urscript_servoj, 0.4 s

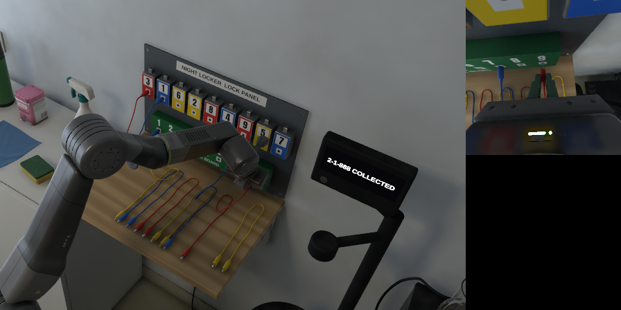R joints 45 40 61 15 49 -28, 539 -501 944, 50 -22 -84, -40 -92 0, 10. Torso joints 320. Base. Camera -433 -445 1858, 76 1 -65, 12 -99 12
servoj([0.7784, 0.6929, 1.0603, 0.2591, 0.8616, -0.4860])
rq_move(231)
set_torso([0.320])
set_base([0.000, 0.000, 0.0000])

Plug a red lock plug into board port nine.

servoj([0.7710, 0.7195, 1.0197, 0.2556, 0.8658, -0.4755])
rq_move(255)
